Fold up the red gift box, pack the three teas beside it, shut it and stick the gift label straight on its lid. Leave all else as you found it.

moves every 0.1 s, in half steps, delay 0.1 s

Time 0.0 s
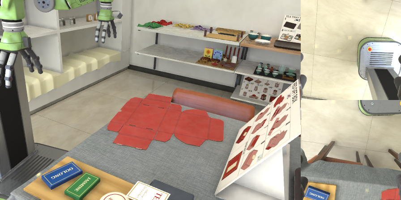C524 R391579455500600500530500595126t518426647i518574647m482574647r482426647e335534504 L440574604500600500470500405126t518574647i518426647m482426647r482574647e366532595

R498500501 L498500501
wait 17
R504496503500498500500 Lt500499500i500501500m500501500r500499500
R525486511497486499500t500506500i500494500m500494500r500506500 Lt500494500i500506500m500506500r500494500
R552474523494470497500t500512500i500489500m500489500r500511500 Lt500488500i500512500m500512500r500488500
R577464535493456495500t500511500i500489500m500489500r500511500 Lt500489500i500512500m500512500r500488500
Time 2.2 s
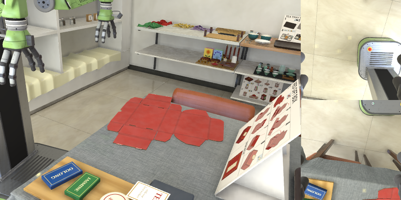C524 R395577456500600499523501597125t518430647i518570647m482570647r482430647e335534503 L440574604500600500470500405124t518570647i518430647m482430647r482570647e366532595

R594456541493448492500t500509499i500490499m500490499r500511499 Lt500491500i500511500m500511500r500489500
R602454546493444492500t500506500i500489500m500489500r500511500 Lt500494500i500511500m500511500r500489500
R604452547492442491500t500505500i500489500m500489500r500511500 Lt500495500i500511500m500511500r500489500
R603452545494442490500t500506500i500488500m500488500r500512500 Lt500495500i500511500m500511500r500489500
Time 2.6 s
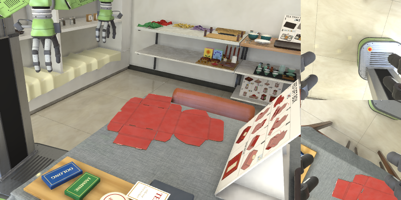C524 R415569465506600494486507599098t518442647i518556647m482556647r482444647e343531499 L440574604500600500470500405097t518558647i518445647m482445647r482555647e366532595

R601452544496442489500t500507500i500489498m500489498r500511498 Lt500493500i500511498m500511498r500489498
R595454543496446489500t500508500i500489494m500489494r500511494 Lt500492500i500511493m500511493r500489493
R586458539497450490500t500508500i500488488m500488488r500512487 Lt500491500i500512488m500512488r500488488
R573464532499456489500t500508498i500487486m500487486r500512486 Lt500491498i500512486m500512486r500488486
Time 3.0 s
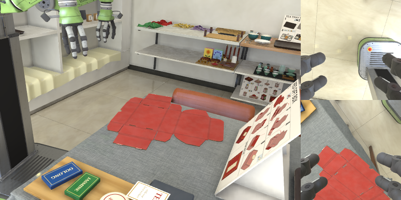C524 R436559474514599494449512585075t518450647i518541643m482541643r482459643e356527496 L440575604500600500470500405074t518550647i518459643m482459643r482541643e366532595

R563468526500464491500t500509494i500494492m500494492r500506492 Lt500491494i500504493m500504493r500496493
R548474521501472493500t500509491i500497495m500497495r500504495 L497498499t500491491i500504495m500504495r500496495
R536480514501478493500t500510488i500498498m500498498r500502498 Lt500491488i500502498m500502498r500498498
R518490508500488496500t500511493i500497498m500497498r500503498 Lt500489493i500504498m500504498r500496498
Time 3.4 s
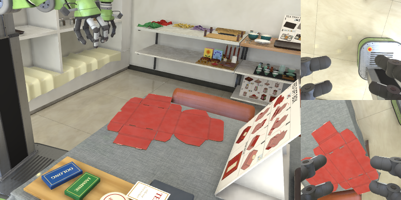C524 R448554479519598497432515572056t518461641i518532632m482532632r482468632e367523495 L440574604500600500470500405056t518539642i518467633m482467633r482533633e366532595

R505496502t500512499i500486494m500486494r500514494 Lt500488499i500514494m500514494r500486494
Rt500497502i500499500m500499500r500501500 Lt500503502i500501500m500501500r500499500
Rt500498496i500502501m500502501r500497501 Lt500502496
Rt500499495i500505502m500505502r500494502 Lt500502495i500495502m500495502r500505502
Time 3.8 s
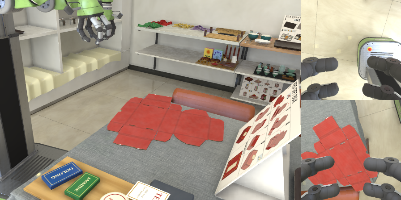C524 R451553480521598498428517568039t518469636i518525629m482525629r482476629e368523495 L440574604500600500470500405039t518530637i518475629m482475629r482525629e366532595

Rt500502496i500504501m500504501r500496501 Li500496501m500496501r500504501
R496498500t500501498i500502500m500502500 Lt500499498i500498500m500498500r500502500
Rt500500499 L496498500
hold
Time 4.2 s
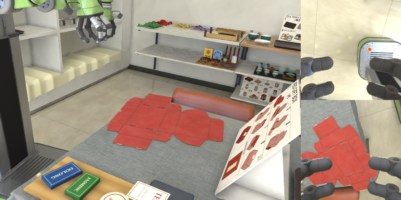C524 R450553480521598498428517568044t518470631i518530631m482530631r482470630e368523495 L440574604500600500470500405044t518530631i518470631m482470631r482530631e366532595

hold
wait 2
L500500496499500498500
L503502489496502497500
L505504481492502498500
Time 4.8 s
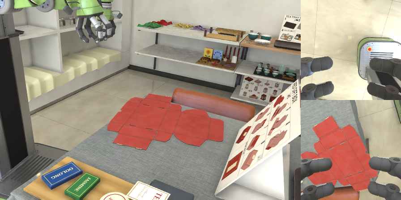C524 R450553480521598498428517568044t518470630i518530631m482530631r482470631e368523495 L440574604500600500470500405044t518530630i518470631m482470631r482530631e366532595

L509506472488504495500
L513506463486504492500
L516506454483506491500
L516508447481506490500e497502499
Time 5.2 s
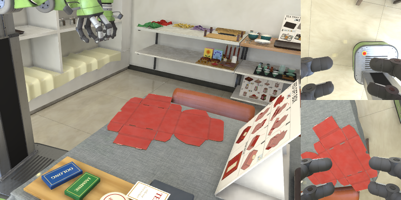C524 R450553480521598498428517568044t518470630i518530631m482530631r482470631e368523495 L442576598504600492467494406044t518530630i518470631m482470631r482530631e366533595

L520506441477506488500e496500500
L522506433473506485500e496502500
L525502426471506484500e496504500
L527498421470506483500e496506500
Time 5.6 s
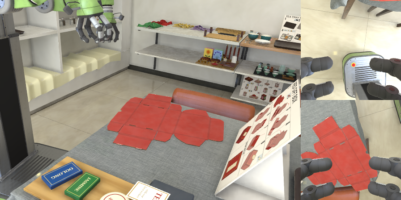C524 R450553480521598498428517568044t518470630i518530631m482530631r482470631e368523495 L447577585511597477462482409044t518530630i518470631m482470631r482530631e365534595

L529494417468506479500e494504501
L530490414467506477500
L532484413464504477500
L533478415462502473500
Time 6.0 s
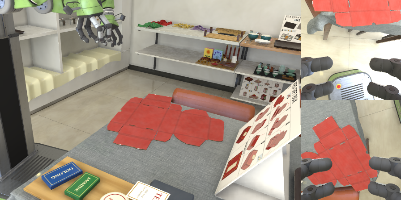C524 R450553480521598498428517568044t518470630i518530631m482530631r482470631e368523495 L454576567521587456455469416044t518530630i518470631m482470631r482530631e365535595

L534474417461500471500e489508501
L536468420461496471500e489504501
L537464427461492471500e490504503
L537460436463488470500e489508504
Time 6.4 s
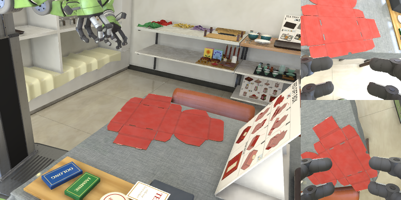C524 R450553480521598498428517568044t518470630i518530631m482530631r482470631e368523495 L462571549535568435448457426044t518530630i518470631m482470631r482530631e363536595

L536460445464484472500e487506505
L534464458463480475500
L534468471464474477500
L533474489464468481500
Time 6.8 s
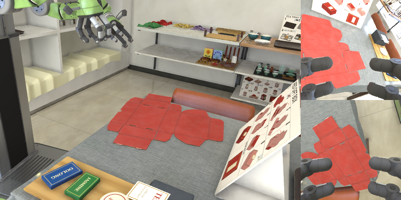C524 R450553480521598498428517568044t518470630i518530631m482530631r482470631e368523495 L469563538550545426446450432044t518530630i518470631m482470631r482530631e361538596

L531484506465462487500e482508508
L526498522467458494500e480502509
L522516538469454497500e479502512
L516530553471450502500
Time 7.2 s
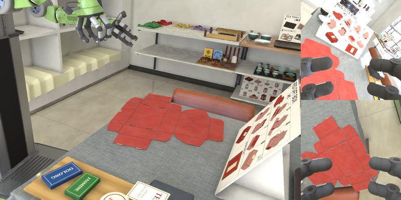C524 R450553480521598498428516568044t518470630i518530631m482530631r482470631e368523495 L478558537573519435458437435044t518530630i518470631m482470631r482530631e358539598

L510540568476446507500
L506546579482444505500
L502546589493444504500e487506514
L501536591504444500500e497504511
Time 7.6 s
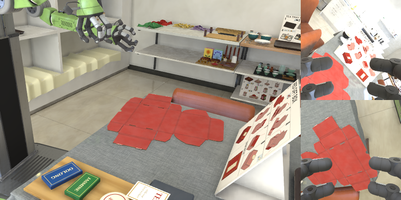C524 R450553480521598499428517568044t518470630i518530631m482530631r482470631e368523495 L482566551592513462484425436044t518530630i518470631m482470631r482530631e354540600

L500524590514444497500e507502508
L500500585523446492500e514504504
L500478578531448490500
L500456569536448487500
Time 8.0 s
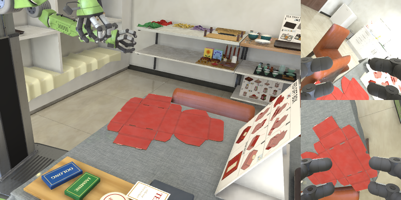C524 R450553480521598498428517568044t518470630i518530631m482530631r482470631e368523495 L482571570599511500508430429044t518530630i518470631m482470631r482530631e354541602

L495440560538448486500
L488430553537450488500
L483430547532450491500
Re500498500 L476436543521448493500e538508478
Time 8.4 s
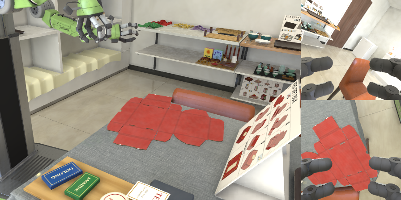C524 R450553480521598498428517568044t518470630i518530631m482530631r482470631e368523495 L482559584593498536530449420044t518530630i518470631m482470631r482530631e359541600

L473448542508446498500
L472470541491448505500
L474494535473448513500
L480522525453450522500
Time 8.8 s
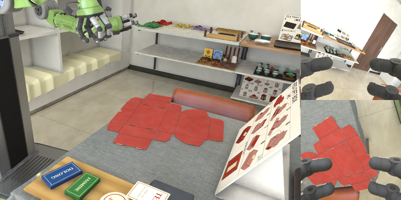C524 R450553480521598498428516568044t518470630i518530631m482530631r482470631e368523495 L476549594575495566557454432044t518530630i518470631m482470631r482530631e366542596

L487546505433456528500
L493556476421464531500
L498552448418476530500
L502538430422486528500
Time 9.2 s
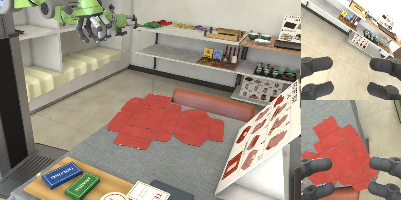C524 R450553480521598498428517568044t518470630i518530631m482530631r482470631e368523495 L473559595549538578581447475044t518530630i518470631m482470631r482530631e377538589

L503522423429492524500
L502504418434496521500
L503492416439500518500
L502482418445504517500
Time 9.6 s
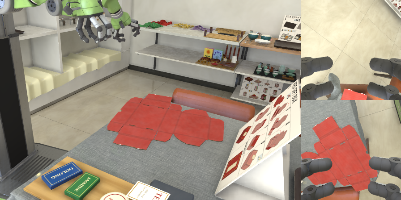C524 R450553480521598498428517568044t518470630i518530631m482530631r482470631e368523495 L473566578534580550590458506044t518530630i518470631m482470631r482530631e386534584

L498472423449506515500
L497468430455506514500
L497464437460508511500
L496464447466508510500
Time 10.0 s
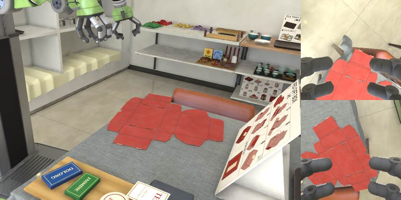C524 R450553480521598498428516568044t518470630i518530631m482530631r482470631e368523495 L473563562526594520594471515044t518530630i518470631m482470631r482530631e393530582

L493466456472508507500
L494470464478506506500
L494474473481504504500
L496482481488504502500
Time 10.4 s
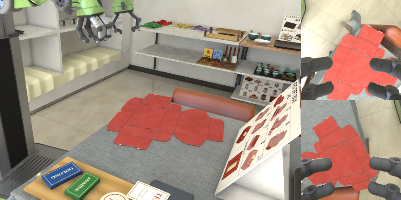C524 R450553480521598498428517568044t518470630i518530631m482530631r482470631e368523495 L472555550520598496597481515044t518530630i518470631m482470631r482530631e396528582

L497490490492504502500
hold
hold
hold
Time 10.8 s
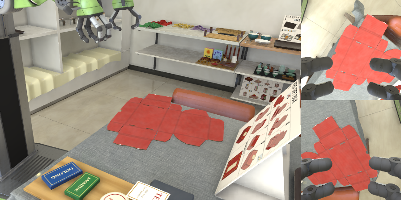C524 R450553480521598499428516568044t518470630i518530631m482530631r482470631e368523495 L472553547518598489598484514044t518530630i518470631m482470631r482530631e398527582

B502500499
B509500495
B519500489
B530500484
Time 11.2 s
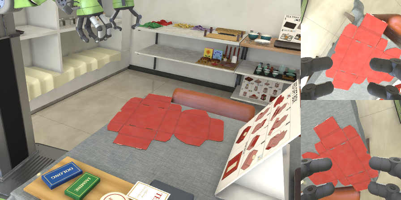C524 R451552479521598498429517568044t518470630i518530631m482530631r482470631e369523494 L473552545518598488598483513044t518530630i518470631m482470631r482530631e399527581

B539499479
L509504495 B546499475
B550499472
B552499471
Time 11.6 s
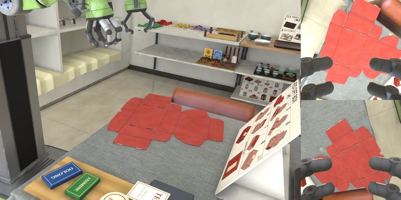C524 R463553466521598497434517573044t518470630i518530631m482530631r482470631e380523488 L489553531517598487598484507044t518530630i518470631m482470631r482530631e415527572

B551498472
B548498474
B542499476
B535499480
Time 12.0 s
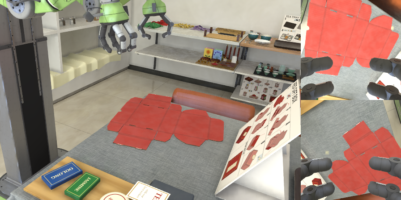C524 R475553448521598495440516578044t518470630i518530631m482530631r482470631e394523477 L506553511516598486599484499044t518530630i518470631m482470631r482530631e436527559

B526500486
B515500492
hold
hold
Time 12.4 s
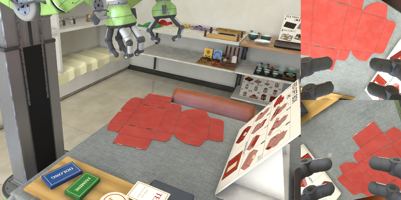C524 R480553440520598495442516580044t518470630i518530631m482530631r482470631e401523471 L514553501515598486599484495044t518530630i518470631m482470631r482530631e447527551

hold
hold
hold
hold
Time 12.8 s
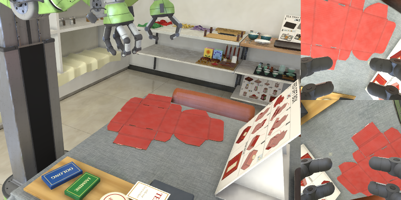C524 R479552441521598494443517580044t518470630i518530631m482530631r482470631e401523471 L512552502516598485599483496044t518530630i518470631m482470631r482530631e447527550

hold
hold
hold
hold
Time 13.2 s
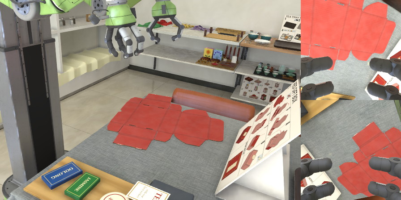C524 R480553440520598495442516580044t518470630i518530631m482530631r482470631e401523471 L513553502515598486599484496044t518530630i518470631m482470631r482530631e447527550

R497502502 L497502502
R500514500e503514498 L500514500e503514498
R502526499e503526498 L502526499e503526498
R500536500e502536499 L500536500e502536499
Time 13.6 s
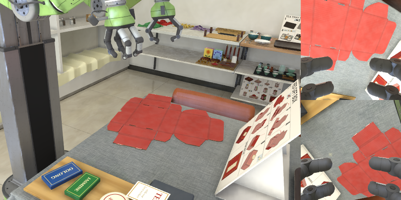C524 R479555441520598495443516580044t518470630i518530631m482530631r482470631e401524471 L513555502515598486599484496044t518530630i518470631m482470631r482530631e447528550

R498542501e500542500 L498542501e500542500
R497552502e500550500 L497552502e498550501
R497552502e500550500 L497552502e500550500
R498544501e502546499 L498546501e502546499
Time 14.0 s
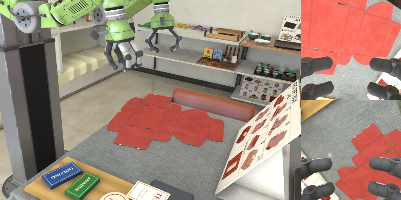C524 R480565440520598495442516580044t518470630i518530631m482530631r482470631e401533471 L513565502515598486599484495044t518530630i518470631m482470631r482530631e447537550

R498540501e503544498 L498540501e503544498
R498546501e502546499 L498544501e502546499
R498548501e502546499 L498546501e502546499
R498546501e502546499 L498546501e502546499
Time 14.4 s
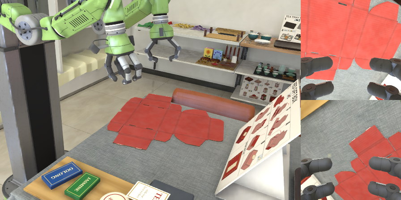C524 R480575440520598495442516580044t518470630i518530631m482530631r482470631e401542471 L513575502515598486599484496044t518530630i518470631m482470631r482530631e447547550

R498542501e502544499 L498542501e502546499
R498542501e502544499 L498542501e502544499
R498540501e502544499 L498542501e502542499
R498540501e502544499 L498542501e502542499
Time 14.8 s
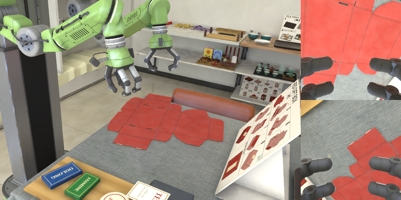C524 R480584440520598495442516580044t518470630i518530631m482530631r482470631e401552471 L513584502515598486599484496044t518530630i518470631m482470631r482530631e447556550

R498542501e502542499 L498540501e502544499
R498542501e502542499 L498540501e502544499
R498542501e502542499 L498540501e502542499
R498540501e502542499 L498540501e502542499
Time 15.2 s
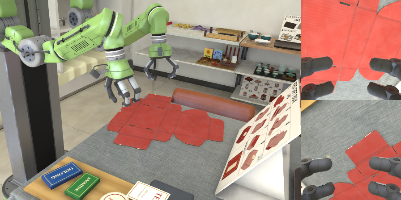C524 R480593440520598495442516580044t518470630i518530631m482530631r482470631e401561471 L513593502515598486599484496044t518530630i518470631m482470631r482530631e447565550

R498536501e502540499 L498538501e502540499
R498530501e503536498 L498530501e503536498
R498518501e503526498 L498518501e503526498
L498508501
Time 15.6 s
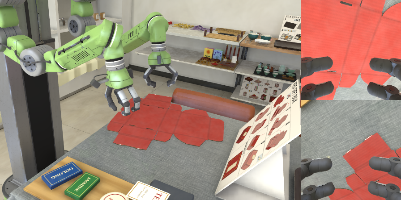C524 R480600440520598495443516580044t518470630i518530631m482530631r482470631e401569471 L513600502515598486599484496044t518530630i518470631m482470631r482530631e447574550

R498500501
hold
hold
hold
R526510510504518495500 L517510509497480502500
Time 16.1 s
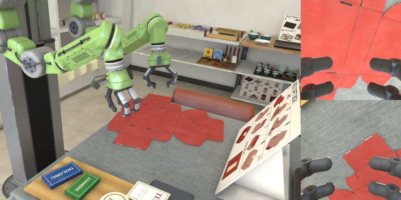C524 R480601440520598495443517580044t518470630i518530631m482530631r482470631e401571471 L513601502516598486599484496044t518530630i518470631m482470631r482530631e447575550

R557520523509536492500 L538520518491460505500
R581528535513550490500 L554530527488444507500
R595530538514558488500 L562536529486434508500
R600532543514562485500 L566538532483428507500
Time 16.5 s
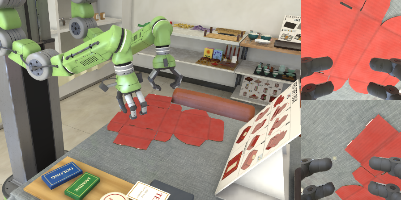C524 R490604444523597495462514591044t518470630i518530631m482530631r482470631e408573470 L520605505516598485597487521044t518530630i518470631m482470631r482530631e451578550

R601532544516564484500 L568536531483426507500
R600532543516564484500 L566536532483426507500
R601532542515564482500 L566536532483426507500
R599532541514562483500 L560536528485432506500
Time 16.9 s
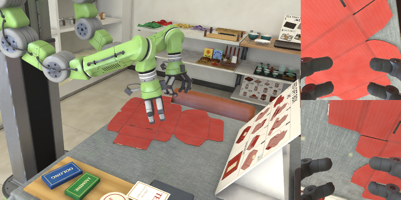C524 R511612453529596494507504600044t518470630i518530631m482530631r482470631e421574472 L534613511518597483574498568044t518530630i518470631m482470631r482530631e458581552

R592532540514558485500 L552536523489442504500
R571538533511546487500 L534540515492460502500
R550544524508534489500 L517544509494476501500
R525548516505520493500 L504540503497490499500
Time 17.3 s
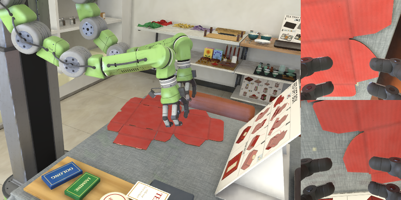C524 R531619460534594489546494589044t518470630i518530631m482530631r482470631e433569475 L546621516521596482540508591044t518530630i518470631m482470631r482530631e463581553

R508542509 L497534499
R497528504 L495520496
hold
L497498499
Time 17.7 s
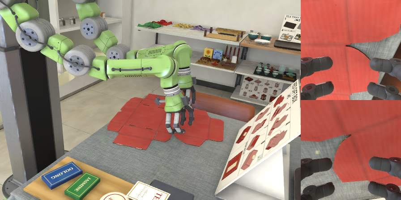C524 R534628463535593488553490584044t518470630i518530631m482530631r482470631e435569477 L547628516521596482536509593044t518530630i518470631m482470631r482530631e462583554

R497500499
R497502499 L498500501
R498510501 L499510498
R500518500499500498500 L499520498
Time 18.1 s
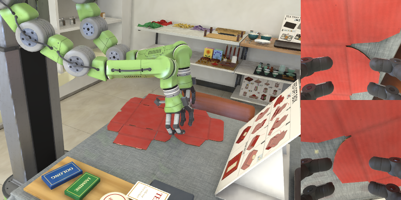C524 R534628463536593488553490584044t518470630i518530631m482530631r482470631e435569477 L547629516522596482536509593044t518530630i518470631m482470631r482530631e462583554

R500524500 L499524498
R501524502 L499524498
R498520505 L497520495
R498512508 L493512492
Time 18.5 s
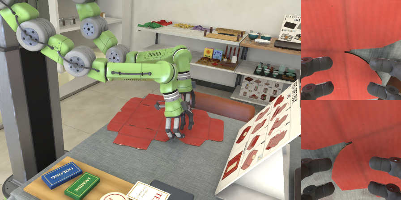C524 R535633463536593488553490584044t518470630i518530631m482530631r482470631e435570477 L547634516521596482536509593044t518530630i518470631m482470631r482530631e461584554

R495506512 L489504488
R494502517 L485502486
R495502519 L485502486
R493502516 L487502485
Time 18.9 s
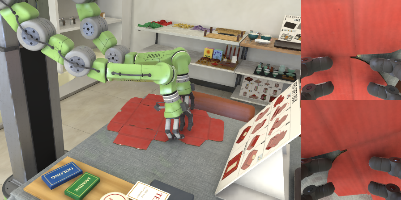C524 R535635465536592488553490584044t518470630i518530631m482530631r482470631e435570478 L545635514522596482536509593044t518530630i518470631m482470631r482530631e460584553

R485502497t500500501 L485502477
R474502478501500502500 L481502467
R466502464504500503500 L478504457
R463504459505500504500 L477504451t500498501
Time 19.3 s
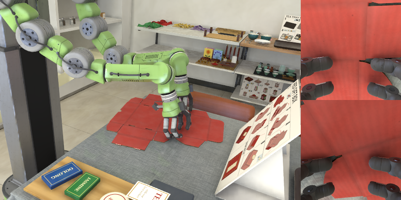C524 R532635465536593488553491584044t518471630i518530631m482530631r482470631e433572478 L543635509522596483536509593045t518531630i518470631m482470631r482530631e459585551

R463504454503500505500 L476504449
R464504456503500505500 L477504451t500499502
R462502457t500498501 L475504452
R462502457502500503500 L476504454t500500502
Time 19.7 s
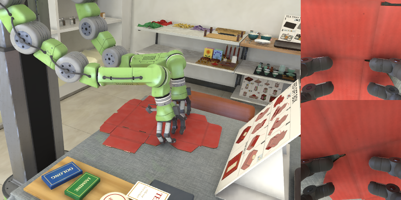C524 R526635458533594490553490584043t518471630i518530631m482530631r482470631e428575474 L540635500522596483536509593044t518530630i518470631m482470631r482530631e458584548

R462504457503500505500 L475504452
R462504457503500505500t500498501 L477504451
R462502457503500505500 L477506451
R463502459t500497501 L478506453
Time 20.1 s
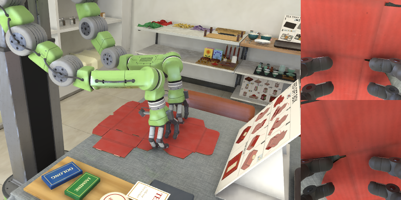C524 R518635448530595492553490584043t518471630i518530631m482530631r482470631e424578471 L535635490522596483536508593044t518530630i518470631m482470631r482530631e458583543

R469502465502500503500 L480506461t500500502
R474504474t500497501 L483506470
R484502484 L487506482
Rt500498502 Lt500501502
